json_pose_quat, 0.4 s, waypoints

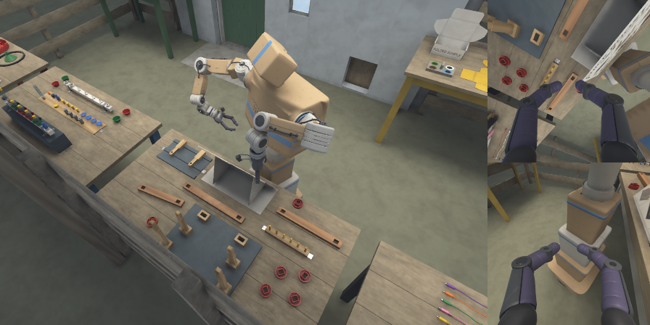R 103 -308 932, -55 69 -47, 78 62 1, 27, tips 0 -22 146, 0 21 147. L 308 261 1203, 2 4 -100, -53 -85 -5, 20, tips 0 19 146, 0 -18 147. Base. Camera 695 839 2200, -30 -54 -79, -85 53 -4
{"right": {"position": [0.103, -0.308, 0.932], "rotation": [0.460, -0.371, -0.774, -0.225], "gripper": 0.027, "thumb": [0.000, -0.022, 0.146], "index": [0.000, 0.021, 0.147]}, "left": {"position": [0.308, 0.261, 1.203], "rotation": [0.023, -0.961, 0.274, -0.005], "gripper": 0.020, "thumb": [0.000, 0.019, 0.146], "index": [0.000, -0.018, 0.147]}, "base": [0.000, 0.000, 0.000]}

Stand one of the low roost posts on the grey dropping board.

{"right": {"position": [0.104, -0.307, 0.932]}, "left": {"gripper": 0.021, "index": [0.000, -0.019, 0.147]}, "base": [-0.006, -0.034, 0.142]}
